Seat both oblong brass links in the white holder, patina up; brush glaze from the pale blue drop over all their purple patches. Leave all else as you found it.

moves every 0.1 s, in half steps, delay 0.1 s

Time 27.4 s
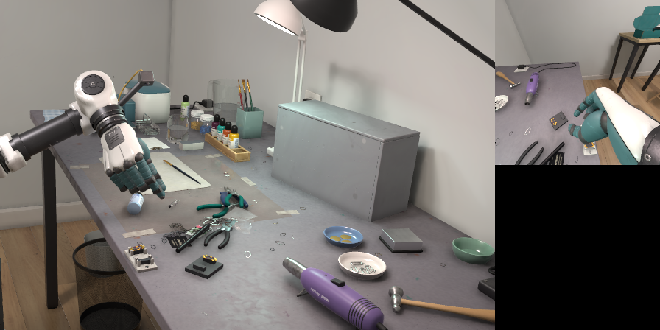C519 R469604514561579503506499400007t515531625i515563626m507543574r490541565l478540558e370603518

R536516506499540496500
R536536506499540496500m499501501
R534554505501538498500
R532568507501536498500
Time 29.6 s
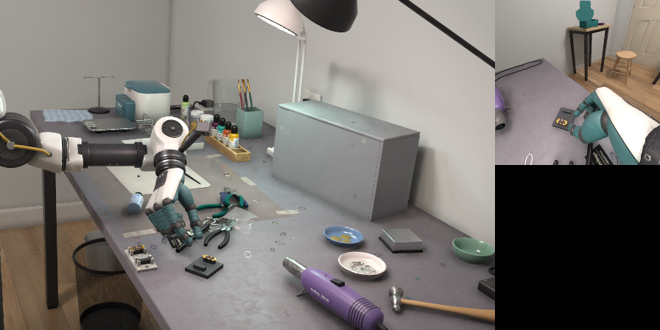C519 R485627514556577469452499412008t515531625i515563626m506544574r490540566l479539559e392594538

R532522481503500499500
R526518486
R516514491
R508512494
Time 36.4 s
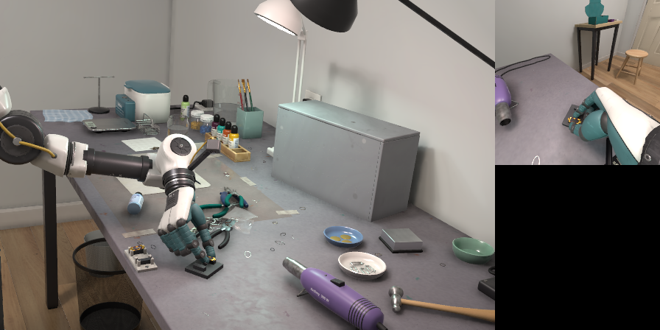C519 R492634509558576473458500409002t515534625i516558627m506543575r490540566l479539559e396591535

R497498501t501508498i501494497m500500499r500500499
Rt501510497m500500497r500500497l501500498
Rt501508498
R497494501t500506499m500500497r500500497l501500497
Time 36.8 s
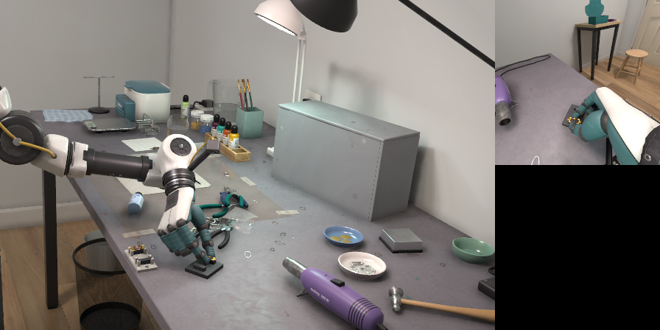C519 R492634509558577473458500409001t515535624i516557626m506544573r490540564l479539558e396591535

R497484501m500500497
R496470501m500500497r500501498l500501498
R488460498501494498500t501506498
R479460495500488500500
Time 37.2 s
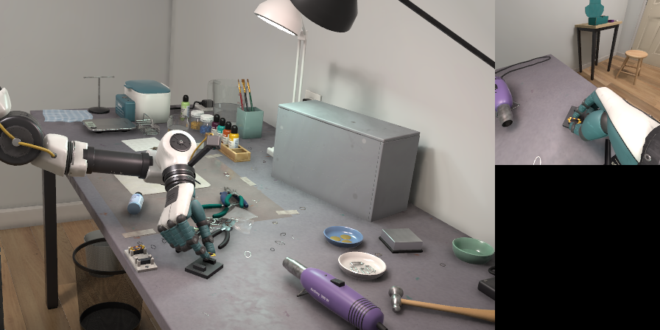C519 R492631509558577473458500409001t515534625i516557626m506544569r490540562l479540555e396592535

R465462490500478500500
R454464486500468500500
R444468483500462500500
R443472482498458499500
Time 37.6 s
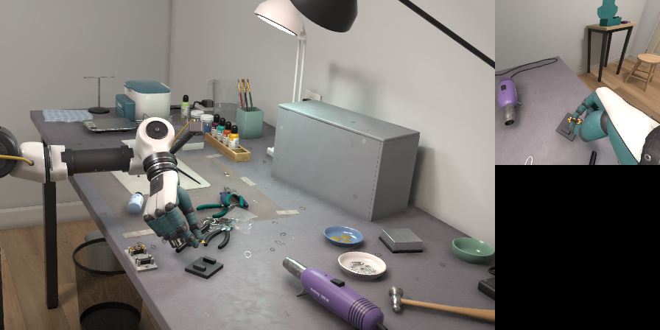C519 R485625508562577483473500404001t515535625i516557626m506544569r490541561l479540555e386597528

R443478482499458497500
R443488482501458498500
R443496482500458500500
R444502483500458500500
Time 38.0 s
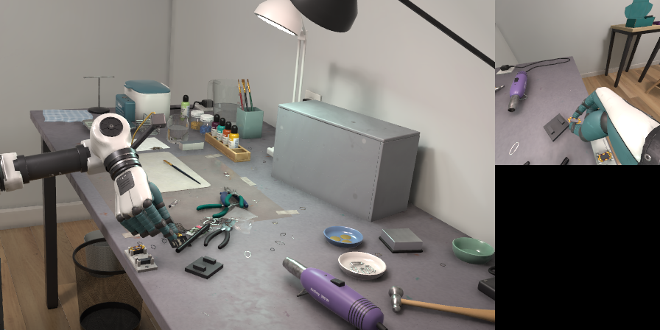C519 R474622505564576501501500400001t515535625i516557626m506544569r490541561l479540555e369602512

R442510484500458500500
R444516485500460500500
R446522486500460500500
R452524486500462500500
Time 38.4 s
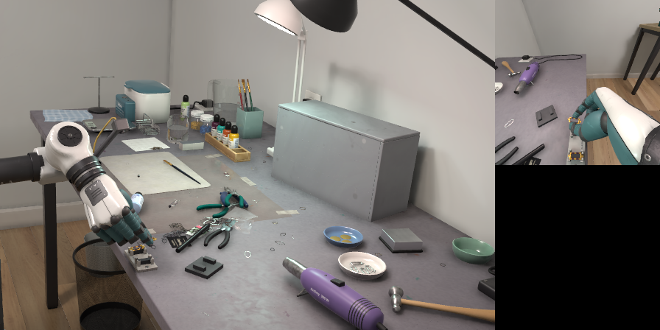C519 R463625502562577518528500404001t515535625i516557626m506544569r490541561l479540555e353597492

R462522489500470500500
R473518493500480500500
R485508499500490500500
hold
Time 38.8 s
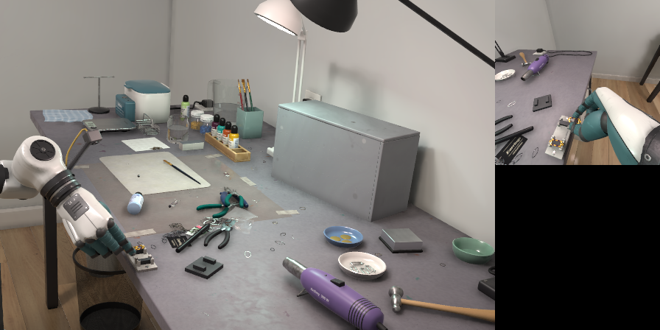C519 R456629500557576529545500411001t515535625i516557626m506544569r490541561l479540555e345586477

hold
Rt502506499i500495499r500501499
hold
hold
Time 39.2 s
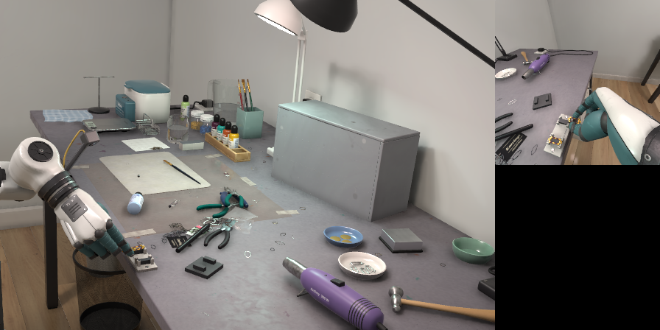C519 R456629500557577530546500411001t515535625i516558626m506544569r490541561l479540555e344585475

hold
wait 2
R501498503
R503500503
hold
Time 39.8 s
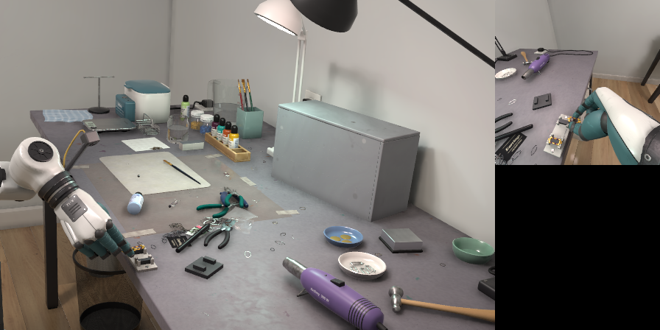C519 R456629500557577529546500411001t516535625i516558626m506544569r490541560l479540555e344585475

hold
hold
R510502508499500502500
R521508513499502504500
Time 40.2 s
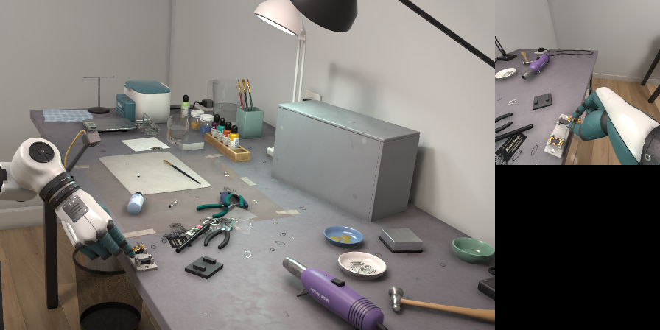C519 R456630500557577529546500411001t516535625i516558626m506544569r490541560l479540555e344586476

R530512519496502505500
R531514519496504507500
R525514515t500505498i501494498
R513510511499502504500
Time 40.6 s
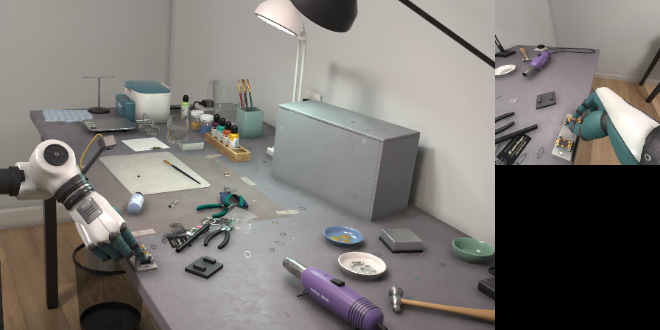C519 R462632503555579527544500410001t516535625i516558626m506544569r490541560l479540555e348592484

R503508503
R501506503
hold
R499500502
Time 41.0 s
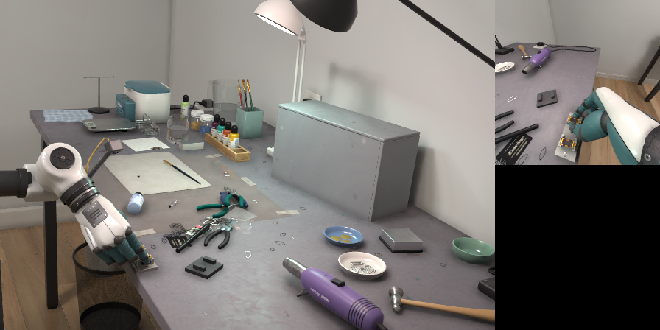C519 R463635504554580527544500410001t516535624i516557626m506544569r490541560l479540555e349595488

hold
hold
R499496502
R500494500
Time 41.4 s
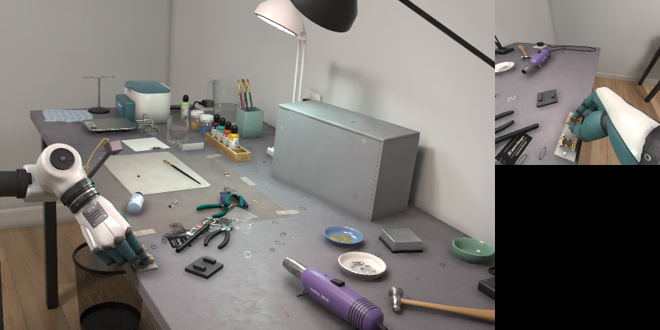C519 R463635504554580527544500410001t516535624i516557626m506544569r490541560l479540555e349595488

hold
hold
R500500500
R499502502
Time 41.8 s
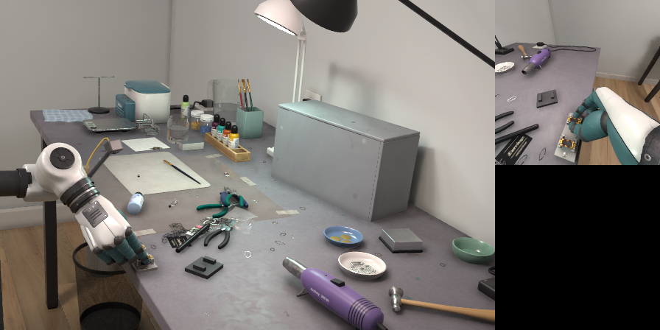C519 R463634504554580527544500410001t516535624i516557626m506544569r490541560l479540555e350594488

R499502502
hold
Rt499506499
hold
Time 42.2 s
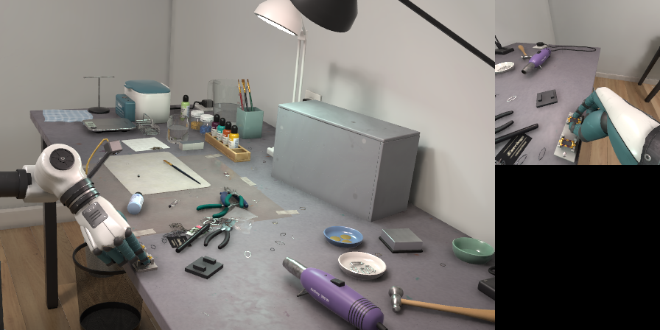C519 R463635504554580527544500410001t516535624i516557626m506544569r490541560l479540555e349595488

hold
hold
Rt499504499i500496499
R500498500t500501500i500499500
Rt500499500i500501500
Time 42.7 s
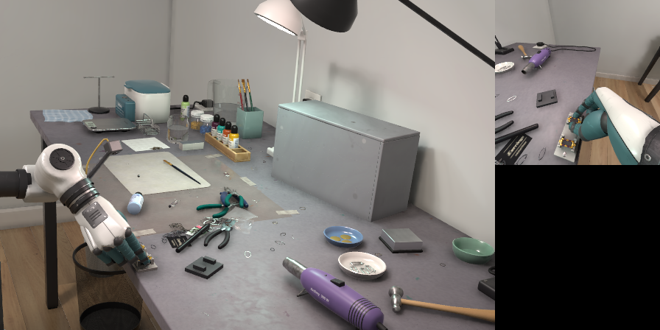C519 R463635504554580527544500410001t516535625i516557626m506544569r490541560l479540555e349595488

Rt500497500i500503500
Rt500495500i499506500
R501496503t500495500i499508500m500500502r500500502l500500502
R499484504t499496499i499509500m500499503r500498503l500499502
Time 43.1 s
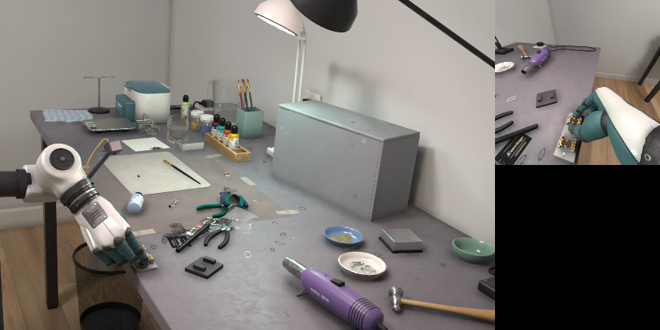C519 R463635503554580527544500410005t516531625i516558625m506544569r490541561l479540555e349594488

R497472509i499509500m500499503r500498503l500499503
R487472525t499501500i499502500m500500502r500499503
R479484542t500502500i500498500m500500502l500500502
R475494548t500502500m500501502
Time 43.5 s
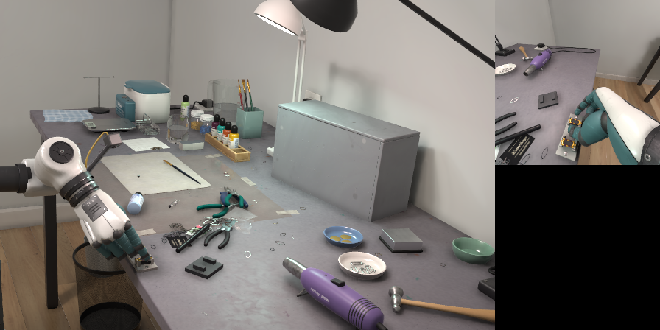C519 R462631505554580527544500410012t515528624i515566625m506543572r490540564l478539558e349594488

R479498543r500501501
R488498528
R495498513
hold
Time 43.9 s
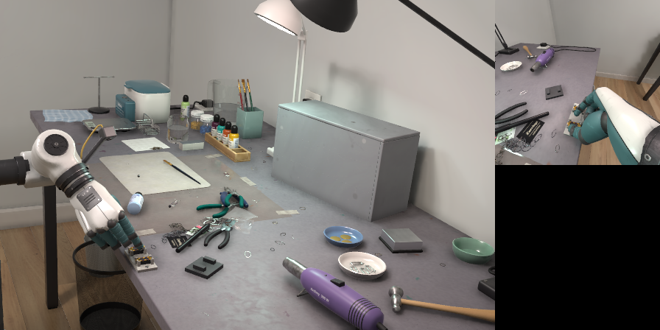C519 R458631513554580526544500410009t515530624i515564625m506544574r490540566l478539559e345599497

hold
hold
R501508503
R502516505
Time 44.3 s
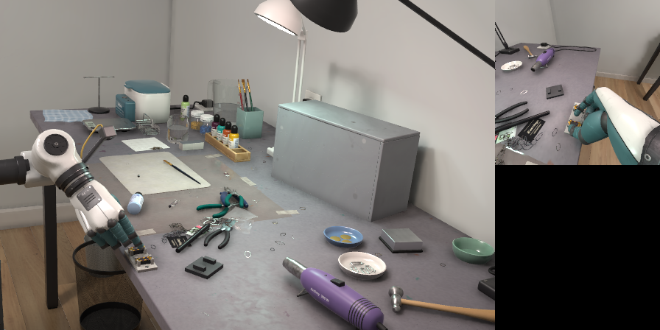C519 R458631513554580527544500410009t515530624i515564625m506544574r490541566l478539559e345599497

R503518503
R504508499
R504502495
R504498495
